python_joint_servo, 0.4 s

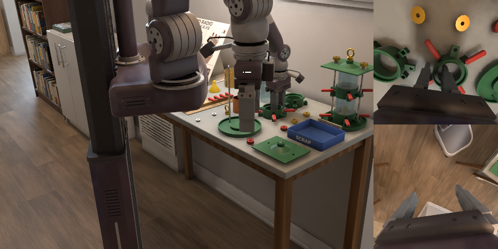R joints 58 -3 18 132 1 34 -38, 191 -395 332, 0 0 -100, 34 94 0, 94. L joints 18 54 55 40 0 31 107, 476 325 27, 0 0 -100, -82 -57 0, 29. Torso joints 815. Base. Camera 0 -1175 686, 7 91 -42, 99 -10 -6
right.servo_j([1.015, -0.054, 0.306, 2.304, 0.010, 0.586, -0.672])
right.gripper.move(0.094)
left.servo_j([0.316, 0.950, 0.953, 0.702, 0.000, 0.535, 1.859])
left.gripper.move(0.029)
torso.move(0.815)
base.move(0.000, 0.000, 0.000)

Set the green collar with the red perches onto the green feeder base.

left.servo_j([0.317, 0.949, 0.952, 0.702, -0.001, 0.536, 1.859])
left.gripper.move(0.000)
